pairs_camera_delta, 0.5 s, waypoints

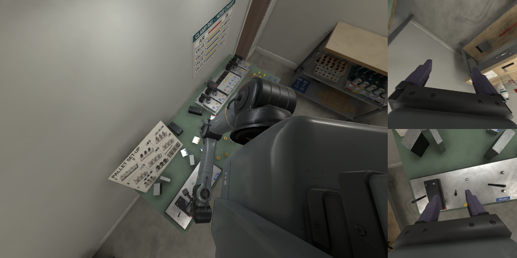R -13 391 737, -22 20 95, 60 -75 29, 61. L -247 662 486, -39 47 79, -3 85 -52, 94. Base. Head -80 69. Camera 997, 0 -36 -93

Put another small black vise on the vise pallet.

R: position x=+75 y=-141 z=+66 rotation rx=+0.1 ry=+1.0 rz=+1.7 grip=+7 | L: position x=+0 y=+0 z=+0 | base forward=+0 left=+0 turn_left=+0.0
